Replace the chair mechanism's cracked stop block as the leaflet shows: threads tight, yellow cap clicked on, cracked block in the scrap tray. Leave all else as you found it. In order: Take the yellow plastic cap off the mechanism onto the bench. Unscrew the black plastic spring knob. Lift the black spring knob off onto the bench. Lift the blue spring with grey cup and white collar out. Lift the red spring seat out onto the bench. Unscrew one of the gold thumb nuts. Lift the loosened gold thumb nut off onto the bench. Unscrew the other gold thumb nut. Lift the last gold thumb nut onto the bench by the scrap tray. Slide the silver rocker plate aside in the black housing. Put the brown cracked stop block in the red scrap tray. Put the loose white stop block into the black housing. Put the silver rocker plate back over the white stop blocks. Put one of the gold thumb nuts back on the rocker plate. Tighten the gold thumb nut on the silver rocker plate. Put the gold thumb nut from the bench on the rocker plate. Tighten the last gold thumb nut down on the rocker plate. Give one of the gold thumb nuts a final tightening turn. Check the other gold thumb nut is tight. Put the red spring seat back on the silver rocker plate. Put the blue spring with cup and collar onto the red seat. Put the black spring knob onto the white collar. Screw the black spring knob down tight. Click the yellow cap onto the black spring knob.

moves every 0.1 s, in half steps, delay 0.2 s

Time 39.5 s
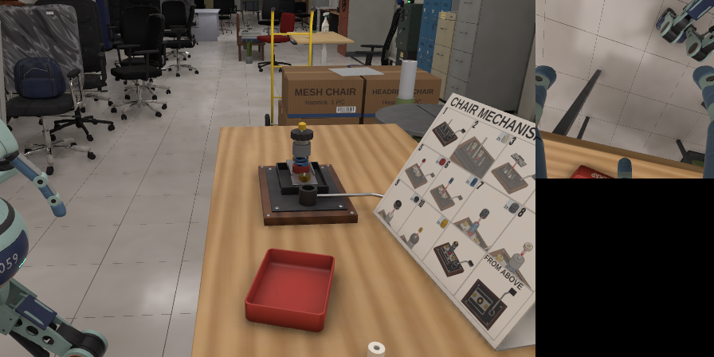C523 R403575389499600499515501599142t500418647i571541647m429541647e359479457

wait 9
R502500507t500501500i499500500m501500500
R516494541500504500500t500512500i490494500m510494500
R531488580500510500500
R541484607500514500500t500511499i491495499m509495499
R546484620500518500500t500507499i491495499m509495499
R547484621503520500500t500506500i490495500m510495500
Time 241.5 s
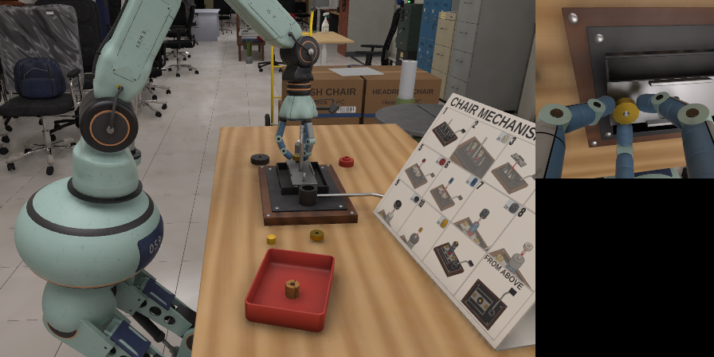C523 R519599521501599487463488408027t500479646i521511646m482511647e455485500

R500500500499384518500
R500500500500384520500
R500500500499384518500
R500500500499386518500
R500500500500384520500
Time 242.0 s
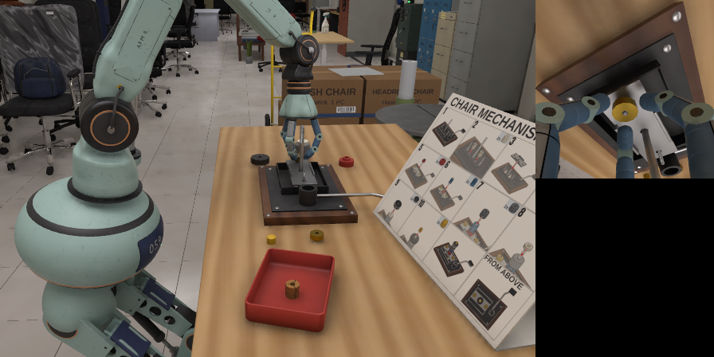C523 R519598520501599484565487426036t500474646i523513646m478513646e455485501

R500500500500384520500
R500500500499384518500
R500500500499386518500
R500500500500384520500
R500500500500384520500
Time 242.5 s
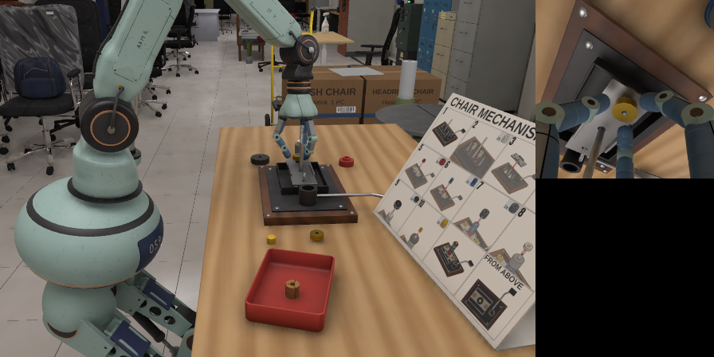C523 R519598520501599483597503523036t500474646i523513646m477513646e455485501

R500500500500384517500
R500500500500384517500
R500500500499384518500
R500500500499386518500
R500500500499386518500
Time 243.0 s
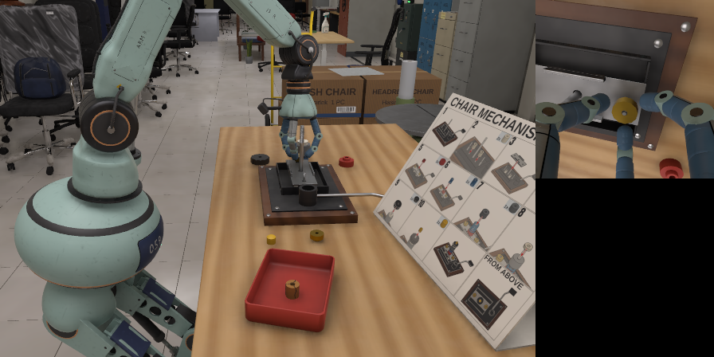C523 R519598520501599484523516596036t500474646i523513646m477513646e455485501

R500500500499386518500
R500500500499384518500
R500500500499386518500
R500500500499384518500
R500502500500384520500
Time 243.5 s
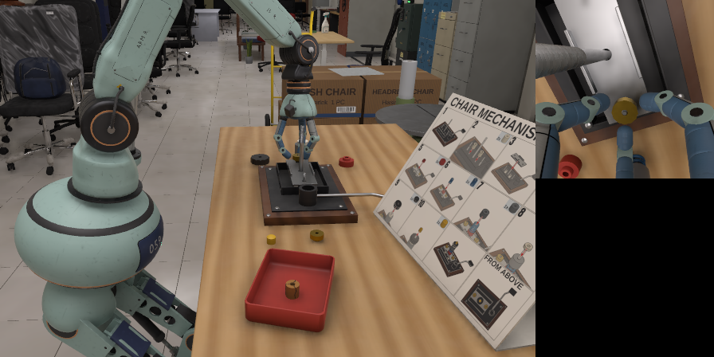C523 R519598520501599483424512564036t500474646i523513646m477513646e455485501

R500504500500386520500
R500504500500412514500
R500502500500458506500
hold
R500500500500498500500
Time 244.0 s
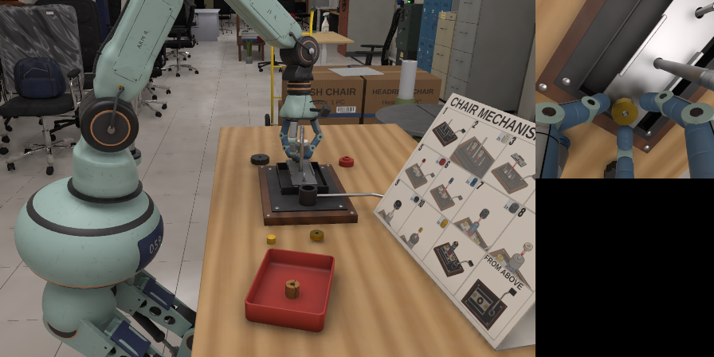C523 R519599520501599483403497477036t500474646i523513646m477513646e456486501

hold
hold
R500502500500502500500t500504500i496498500m504498500
R500504500501504499500
R500502500508504500500i496498500m504497500
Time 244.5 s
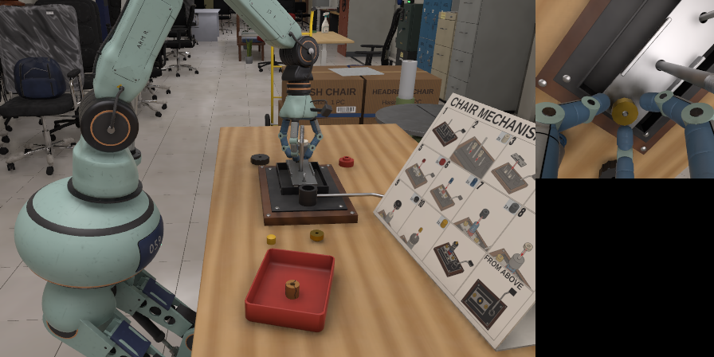C523 R519599520501599483403497475036t500474646i523513646m478513646e456485501

R501500499516504501500t500504501i496498500m504497500
R500500497511508500500i496498500m504497500
R500500497506518497500t500504500i496498500m504498500
R500500500501554496500t500501499i499499499m502499499
R500500500500592494500t500506497i493496496m508495496
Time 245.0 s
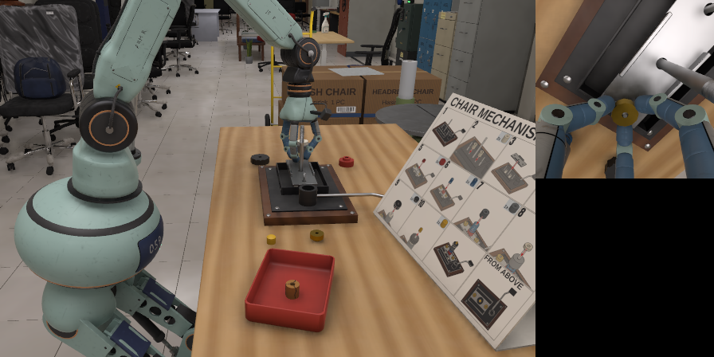C523 R519600520501600491402499481025t500480647i518510647m482510647e455485499

R500500500500610492500t500511495i486493493m513491493
R500500500498614490500t500514494i483492491m516490491
R500498500498616490500
R500498500500618492500
R500498500501618490500
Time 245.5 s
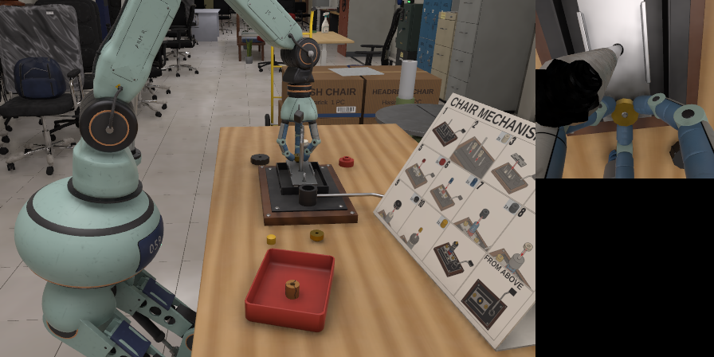C523 R519600520500600491424506564021t500481646i517509646m484509646e455485499

R500498500498616490500
R499498501498614490500
R499498501500616492500
R499498501501616490500
R499498501500616489500i486493493
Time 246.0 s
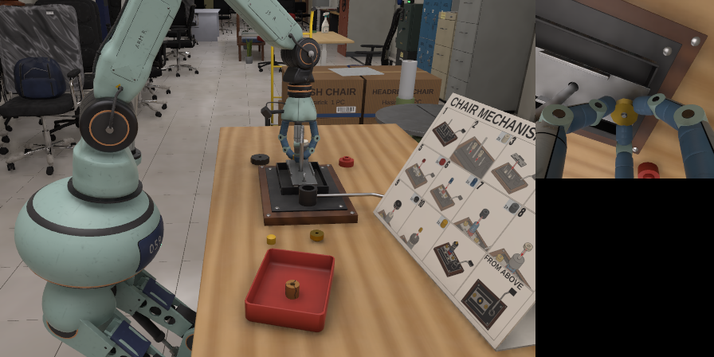C523 R519600520500600491522509597021t500481647i516509645m484509646e455485499

R499498501498616490500
R499498501500616492500
R500498500500616492500
R500498500501616490500
R500498503500618489500
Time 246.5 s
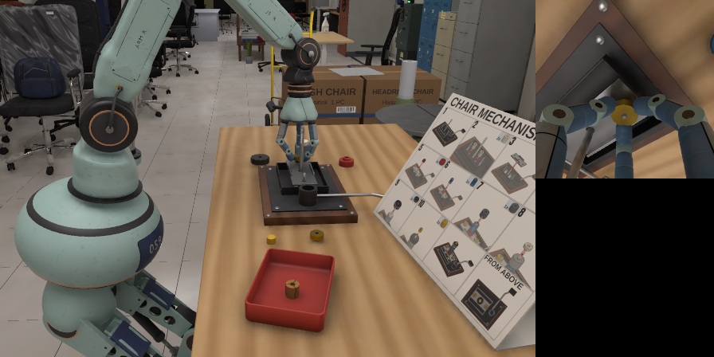C523 R519600520500600491596502526021t500481646i516509645m483509647e455485499

R500498503498618490500
R500498500500614492500
R500498500498614490500
R500498500498616490500i487491493m517491490
R501498501498618490500
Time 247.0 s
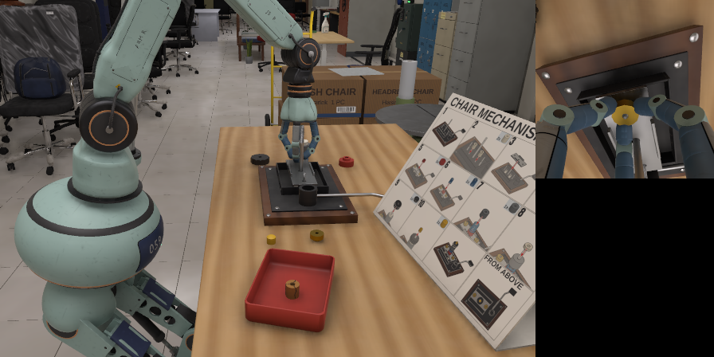C523 R519600520500600492568494427021t500482646i516510646m483509647e455485499

R500498500498616490500
R500498500500616489500
R500498500500616489500
R500498500500608492500
R500498500499570496500i484491492
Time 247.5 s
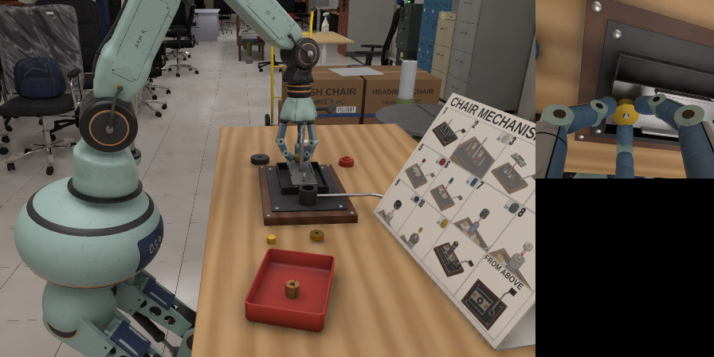C523 R519600520501600492467492406021t500482646i517510646m484509646e455485499

hold
R500498500500504500500t500509496i486493494m513492493
Rt500507496i489494494m510493494
Ri488494494
hold
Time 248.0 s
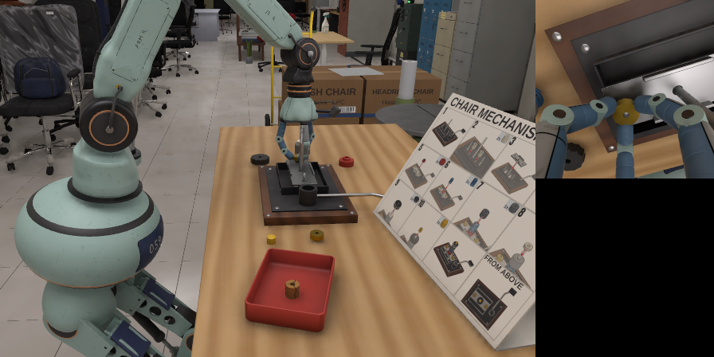C523 R519600520500600492431494428021t500482646i517510647m484510646e455485499

Rt500508497
R500496500
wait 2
R500496500497498500500t500506498i491496496m508495496
R500494500494488500500t500502499i497499499m503498499
R501492501493448504500t500499500i501501500m499501500
R501492501492406511500t500497500i503501500m498502500
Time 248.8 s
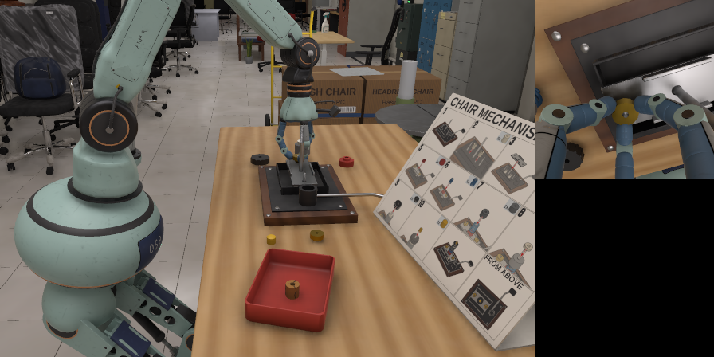C523 R519600520501600490433493426022t500481646i517510647m484509646e455485499

R500494500492388514500t500495500i505501500m497503500
R500498500493386516500t500494500i505502499m496504499
R499500501496384518500t500496500i503502500m496503500
R499500501499386518500
R500500500499384518500
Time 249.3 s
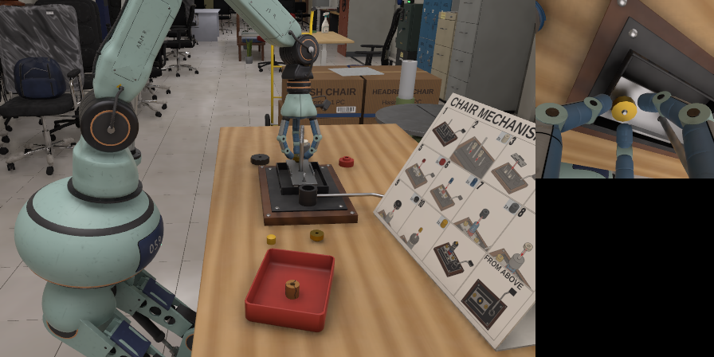C523 R519598520501599484516484403033t500475646i522512646m479512646e455485501

R500500500499384518500
R500500500500386520500
R500500500500386520500
R500500500500384520500
R500500500499384518500
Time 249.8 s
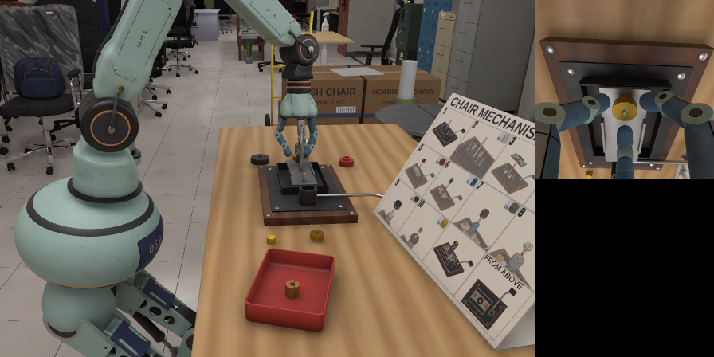C523 R519598521501599484595494470036t500474646i523513647m477513646e455485501

R500500500499386518500
R500500500499384518500
R500502500500384520500
R500500500500384520500
R500500500499384518500
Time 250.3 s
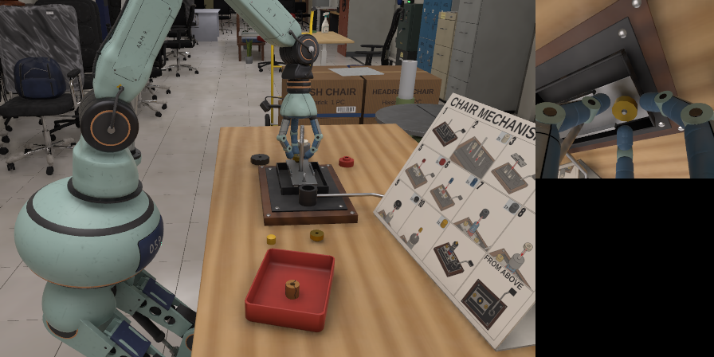C523 R519598521501599483571511570036t500474646i523513647m477513646e455485501

R500500500500384517500
R500500500500384520500
R500500500499384518500
R500500500499384518500
R500500500499384518500
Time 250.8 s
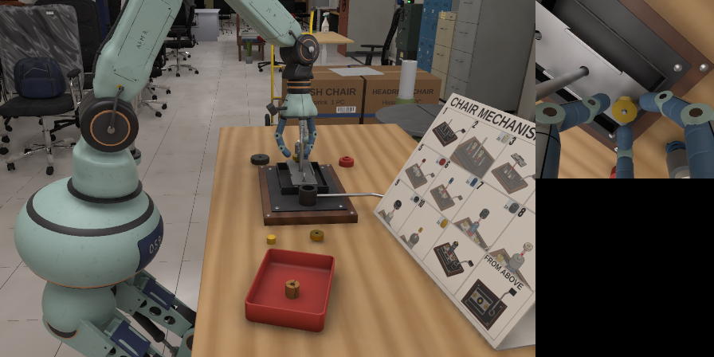C523 R519598520501599484470516594036t500474646i523513647m477513646e455485501

R500500500499384518500
R500500500500384520500
R500502500500384520500
R500504500500394517500
R499502499500434508500
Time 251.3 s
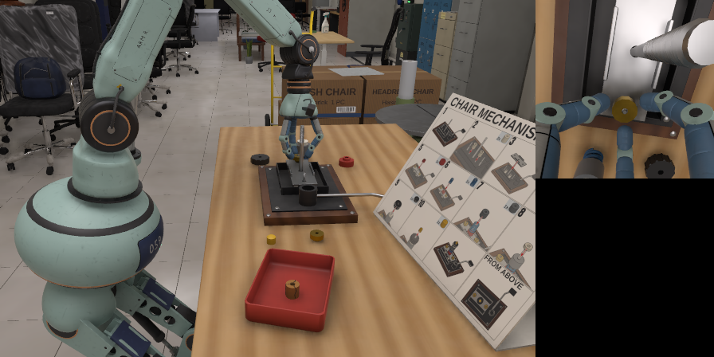C523 R519598521501599483401503515036t500474646i523513647m477513646e455485501

R499500499500474503500
R500500500
hold
hold
hold
